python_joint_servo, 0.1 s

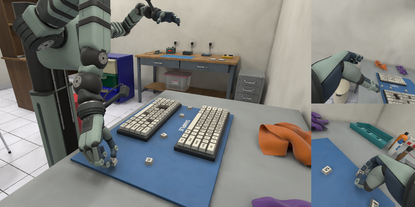R joints 125 4 -27 122 10 29 86, 444 -461 26, 46 2 -89, 6 -100 0, 5, tips 15 25 91, 15 49 92, 5 37 60, -8 34 54. L joints 150 92 64 130 43 -9 -2, 446 222 343, 22 -88 -42, -98 -20 -9, 81, tips 13 10 103, 18 -89 104, 3 -89 105, -11 -90 102. Torso joints 686. Base. Camera 620 -776 311, -21 90 -37, 97 23 0
right.servo_j([2.176, 0.067, -0.476, 2.123, 0.174, 0.514, 1.494])
right.gripper.move(0.005)
right.move_thumb(0.015, 0.025, 0.091)
right.move_index(0.015, 0.049, 0.092)
right.move_middle(0.005, 0.037, 0.060)
right.move_ring(-0.008, 0.034, 0.054)
left.servo_j([2.616, 1.605, 1.120, 2.261, 0.742, -0.160, -0.043])
left.gripper.move(0.081)
left.move_thumb(0.013, 0.010, 0.103)
left.move_index(0.018, -0.089, 0.104)
left.move_middle(0.003, -0.089, 0.105)
left.move_ring(-0.011, -0.090, 0.102)
torso.move(0.686)
base.move(0.000, 0.000, 0.000)

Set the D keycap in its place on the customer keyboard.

right.servo_j([2.279, 0.063, -0.512, 2.176, 0.095, 0.517, 1.350])
right.gripper.move(0.002)
right.move_thumb(0.015, 0.026, 0.090)
right.move_index(0.015, 0.048, 0.091)
right.move_ring(-0.008, 0.034, 0.053)
